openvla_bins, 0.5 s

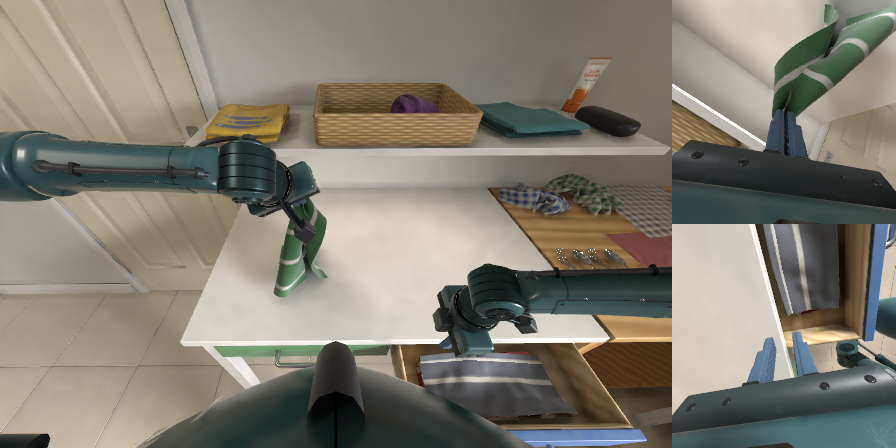R 225 233 497, 0 65 76, 1 76 -65, 24. L -76 -50 485, 13 5 99, -92 38 10, 3. Base. Head 0 43. Camera 1403, 0 -73 -68

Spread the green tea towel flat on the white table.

128 128 128 128 128 128 55 145 78 71 112 155 91 0 128 128 128 128 128
